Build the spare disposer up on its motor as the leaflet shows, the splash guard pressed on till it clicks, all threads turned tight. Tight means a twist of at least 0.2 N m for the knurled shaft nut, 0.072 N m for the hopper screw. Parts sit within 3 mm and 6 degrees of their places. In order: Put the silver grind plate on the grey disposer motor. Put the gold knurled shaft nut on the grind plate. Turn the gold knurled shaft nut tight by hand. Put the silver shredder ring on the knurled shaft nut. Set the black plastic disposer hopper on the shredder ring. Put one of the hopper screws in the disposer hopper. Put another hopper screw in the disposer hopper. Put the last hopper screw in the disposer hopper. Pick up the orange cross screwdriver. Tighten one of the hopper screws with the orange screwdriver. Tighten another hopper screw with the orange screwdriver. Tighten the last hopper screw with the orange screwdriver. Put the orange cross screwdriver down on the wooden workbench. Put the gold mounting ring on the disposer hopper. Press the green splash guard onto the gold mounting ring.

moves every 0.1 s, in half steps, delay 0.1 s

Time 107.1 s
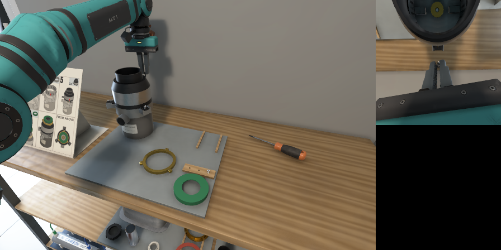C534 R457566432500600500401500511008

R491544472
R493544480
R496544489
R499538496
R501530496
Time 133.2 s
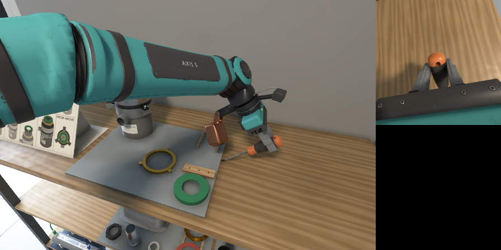C534 R561592355559579480468500405033

R457460510507498526500
R457462510507498528505
R457464510509498526500
R457466512509500526500
R455470512510500524500
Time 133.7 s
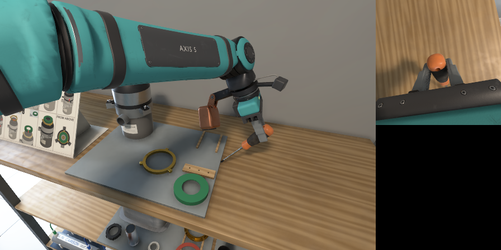C534 R553585358545588485469500405032

R455474514507500526500
R453476514507500526505
R453478514507500526500
R451480513509500526500
R451484513509500526500
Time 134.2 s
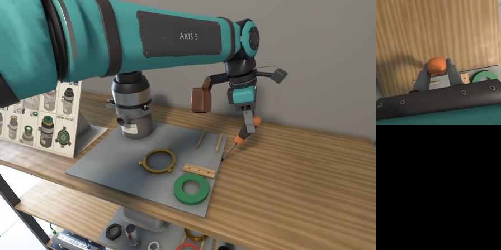C534 R545580361529595490469500405032

R448486515509500526500
R448490515509500526500
R448492515509500526500
R448494515509500526500
R451496513507500526500
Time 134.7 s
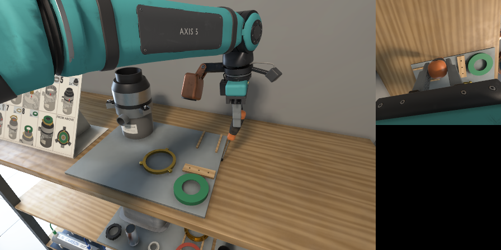C534 R535578364512599496469500405032

R464498510
hold
R492500501501500504500
hold
R496500499
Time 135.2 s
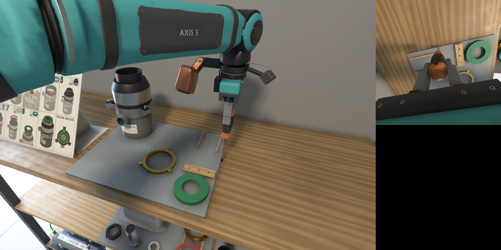C534 R529577366501600500469500405032

hold
R496500499502500502490
hold
R498490498
R496472499
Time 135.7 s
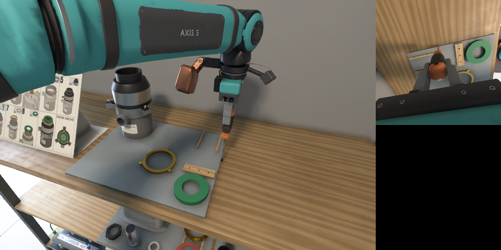C534 R529577366500600500469500405031

R494452499
R489438502500500500500
R472426507500498500500
R446416518500494500500
R420406528500492500500
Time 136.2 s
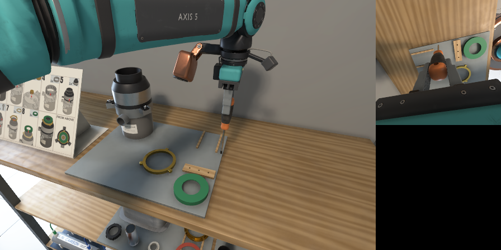C534 R527568367499600500469500405031

R404400533500490498500
R402400535500490500500
R402398537500488500500
R400402536500488500500
R397408538500488500500
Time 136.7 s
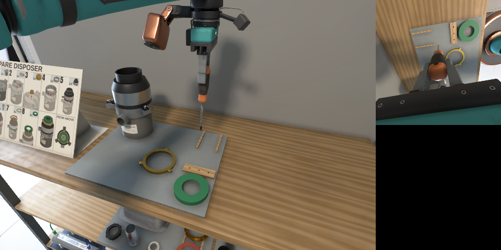C534 R508548374500600500476500403031

R391424539500490500500
R383444539502490500500
R376468544502488500500
R369484547502488500500
R367494549500488502500
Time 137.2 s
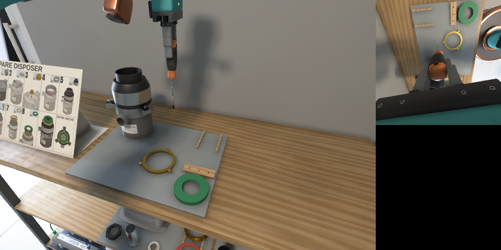C534 R485535383501600500484500401031

R365498550500488502500
R387498540
R426498525
hold
hold
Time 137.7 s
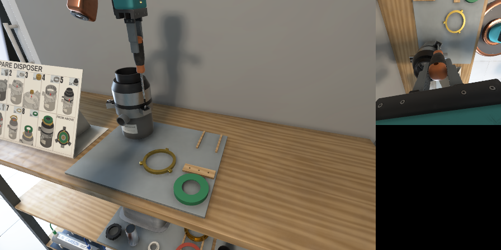C534 R463535391500600500490500400031

hold
hold
hold
R501498496
R503500496
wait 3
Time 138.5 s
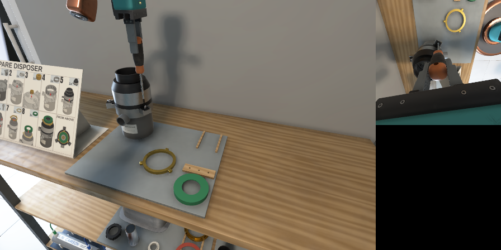C534 R463536391500600500490500400031

hold
R498510498500498500500
R498520498
R498524498
R498516498500508500500
R498506498500546500500
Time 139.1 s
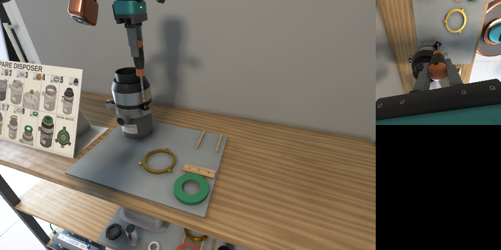C534 R463538391500600500491500400031

R498504498500590500500
R500502498500626500500
R500500498500632500500
R500500498500598500500
R499500496500556500500
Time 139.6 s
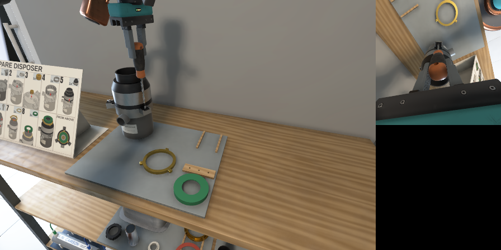C534 R463539392500600500438500422031

hold
hold
hold
hold
R500502498498542500500
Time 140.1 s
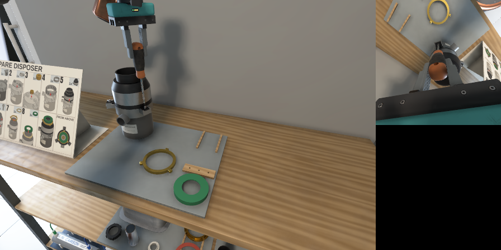C534 R463539391500600501421501439031

R500502498498584500500
R500502498498622500500
R498502498498632500500
R499502496500636500500
R499502496500636500500
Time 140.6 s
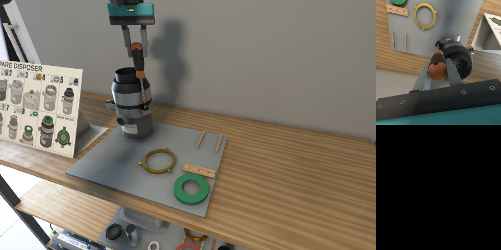C534 R463539392500600500400500498031

R499502496500636500500
R498502498498636500500
R498502498498636502500
R498502498498636502500
R498502498498636502500
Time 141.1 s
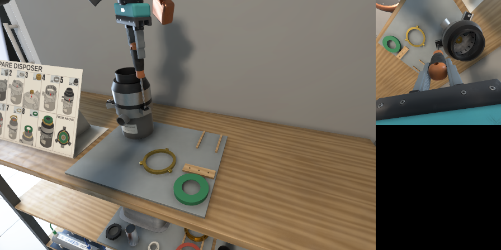C534 R463539391500600501441500581031

R498502498498636500500
R498502498498636502500
R498502498498636502500
R498502498498636502500
R498502498498636502500
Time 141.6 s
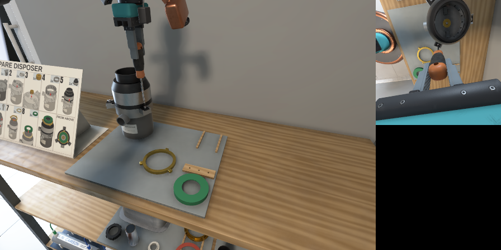C534 R463539391500600501533499594031

R498502498498636502500
R498502498500636502500
R498502498500636502500
R498500498500626502500
R498494498
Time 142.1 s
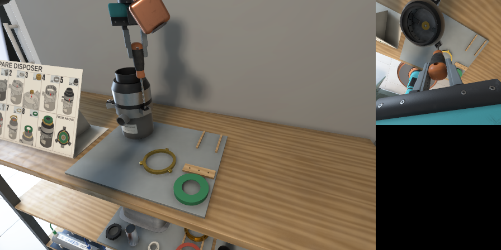C534 R463539391500600501596500527031

R498488498498526502500
R498486498500456500500
R496488497500406500500
R498492498500372500500
R498496498500362500500
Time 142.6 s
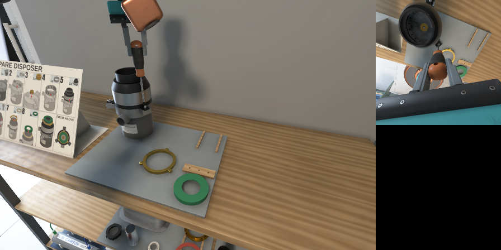C534 R463538391500600500594500533031

R500498498500358500500
R498498498502358498500
R498496498502356498500
R498496498502356500500
R498496498500356500500
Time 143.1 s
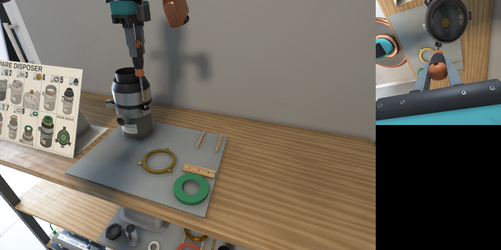C534 R463538391500600500523500597031

R500498498500358500500
R500498498502358500500
R498498498502358500500
R498496498500356500500
R498496498500356500500
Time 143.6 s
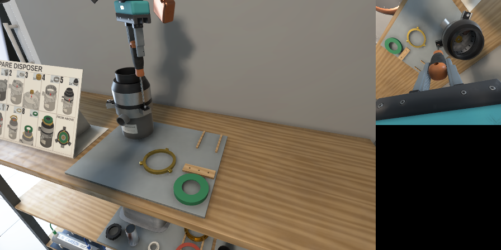C534 R463538391500600500429500571031

R500496498500356500500
R500498498500356502500
R500498498500356502500
R498498498500358500500
R498498498500358500500
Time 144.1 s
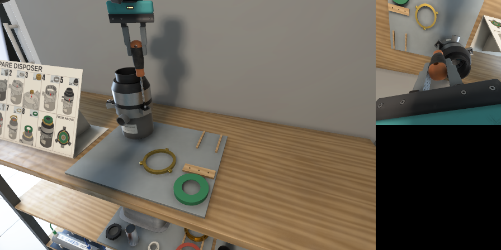C534 R463538391500600500403500476031

R498496498500358500500
R498496498500356502500
R500496498500356502500
R500498498500356500500
R500498498500364500500
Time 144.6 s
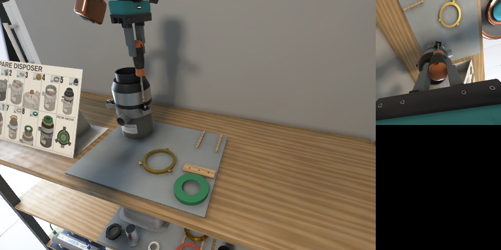C534 R463538391500600500469500405031

R498502498500402500500
R498506498498446500500
R498508498
R498508498500504498500
R498504498500546500500
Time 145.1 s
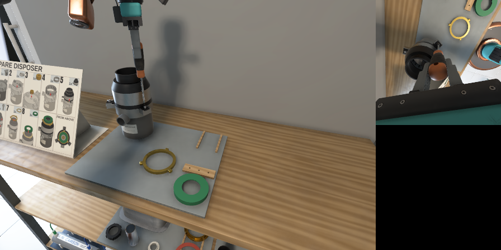C534 R463539392500600500522500402031

R498502498500590502500
R500502498500626502500
R500500498500632502500
R499500496500600500500
hold
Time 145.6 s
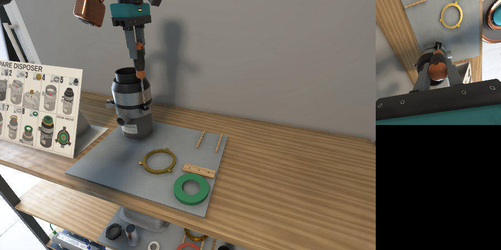C534 R463539392500600500457500410031

R498500498
hold
hold
R498502498498546500500
R498502498500592500500
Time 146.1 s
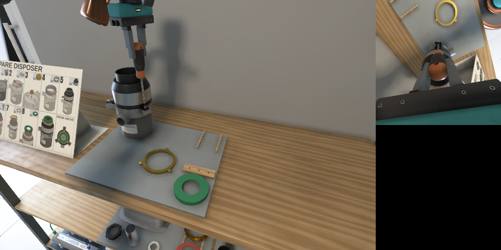C534 R463539392500600500444500417031

R498502498500632500500
R501502496500644502500
R499502496500648502500
R499502496500648500500
R498502498498648500500
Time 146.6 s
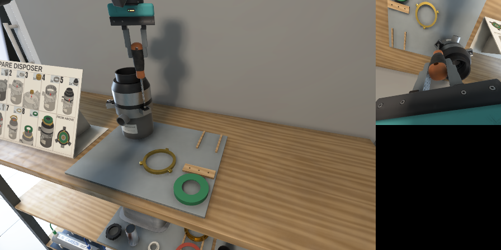C534 R463539391500600501400500493031

R498502498498648500500
R498502498498648502500
R498502498498648502500
R498502498498646500500
R498502498498646502500
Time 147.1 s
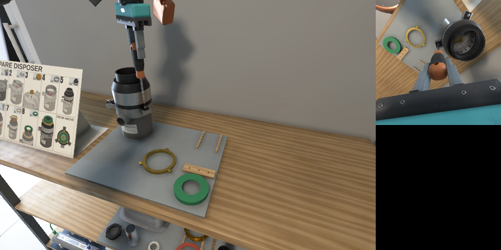C534 R463539391500600501444500583031

R498502498498646502500
R498502498498648502500
R496502497498648502500
R496502497498648502500
R496502497498648502500
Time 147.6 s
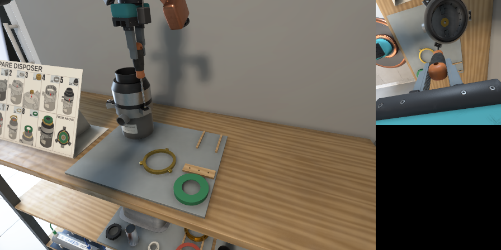C534 R463539391500600500542500591031

R498500498500648502500
R498500498500648502500
R498500498500638502500
R498494498
R498488498498532502500
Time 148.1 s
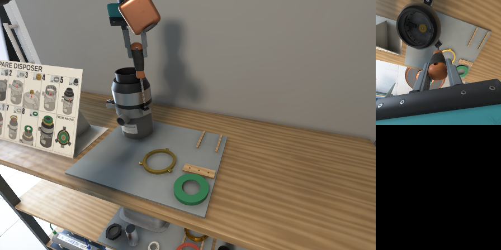C534 R463539391501600500599499512031

R498486498500458502500
R498488498500404502500
R498494498500372500500
R498496498500360498500
R498498498502358498500
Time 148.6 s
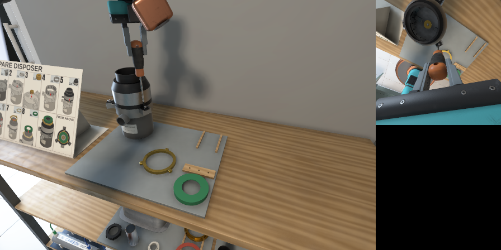C534 R463538391499600499586501551031

R498496498502358500500
R500496498502358500500
R500496498500356500500
R500498498500356500500
R498498498500356500500
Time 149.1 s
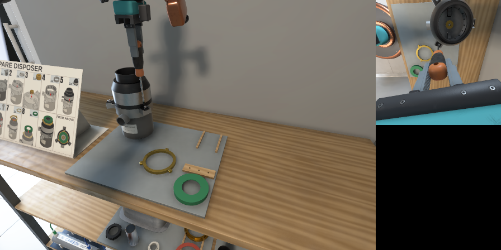C534 R463538391500600499503501600031

R498498498502356500500
R498496498502356500500
R498496498502356500500
R500496498500358500500
R500498498500358500500
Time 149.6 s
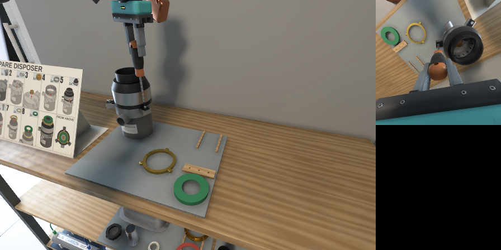C534 R463538391500600500416500554031

R500498498500358502500
R498498498500356502500
R498496498500356502500
R498496498500356500500
R498496498500356500500
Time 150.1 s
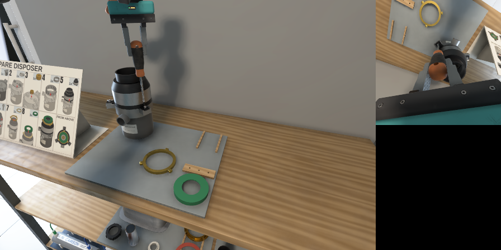C534 R463538391500600500410500457031

R500498498500356500500
R500498498500358500500
R500498498500358500500
R498498498500364500500
R498502498498402500500
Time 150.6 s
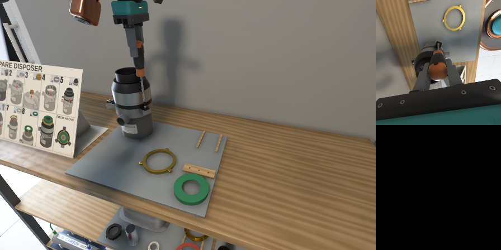C534 R463538391500600501489501401031

R498506498498446500500
R500508498
R498508498500504500500
R499504496500544500500
R498502498500590500500
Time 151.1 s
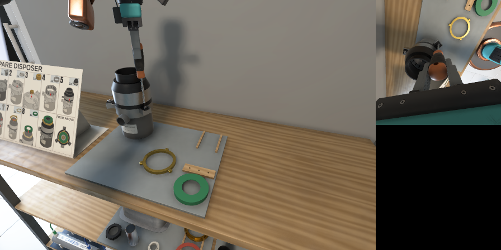C534 R463539391500600500520500402031

R500500498500626502500
R500500498500634502500
R500500498500600502500
hold
hold
